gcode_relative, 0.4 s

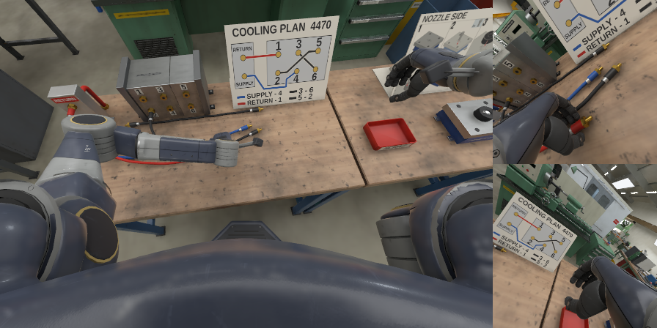R 440 -358 1183, 21 0 -98, 98 -1 21, 26, tips 15 27 124, 21 67 125, 4 68 126, -12 68 121, -28 70 109. L 433 71 875, 0 0 -100, -96 -28 0, 25, tips 15 -27 124, 21 -67 125, 5 -67 125, -12 -68 121, -27 -70 109. Base. Head 0 66. Camera 93 -2 1520, 41 0 -91, 0 -100 0

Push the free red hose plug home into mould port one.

T1 G91 G1 X-0.3 Y0.2 Z0.2 A0.0 B0.0 C0.0 S26.3
T2 G91 G1 X-1.2 Y4.0 Z-2.3 A0.0 B0.0 C0.0 S25.6
T2 M100 (middle) -1.0 -0.9 0.0
